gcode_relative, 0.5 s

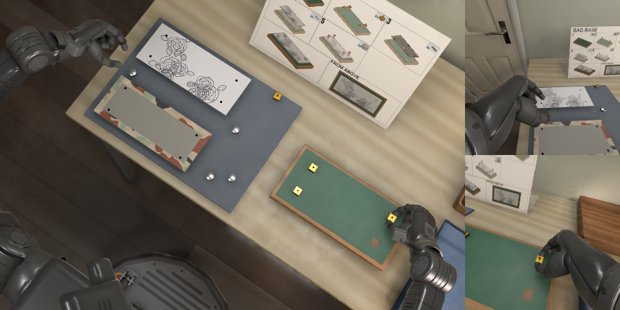R 588 -361 51, -2 46 -89, 100 -1 -3, 6, tips 16 32 124, 16 61 125, 7 45 65, -10 43 57, -22 41 52. L 507 358 211, 16 -55 -82, -96 -27 0, 15, tips 15 -25 124, 15 -68 126, 7 -44 74, -10 -40 66, -21 -39 60. Base. Camera 165 -166 1498, 22 14 -97, 57 -82 1

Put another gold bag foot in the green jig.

T1 G91 G1 X1.6 Y1.2 Z-6.3 A3.3 B-2.0 C0.0 S0.0
T1 M100 (thumb) -0.8 -5.1 1.4
T1 M100 (index) -0.8 3.8 1.7
T1 M100 (ring) 0.1 -1.1 0.1
T1 M100 (little) -0.4 0.1 1.0
T2 G91 G1 X0.0 Y0.0 Z0.0 A0.0 B0.0 C0.0 S15.5
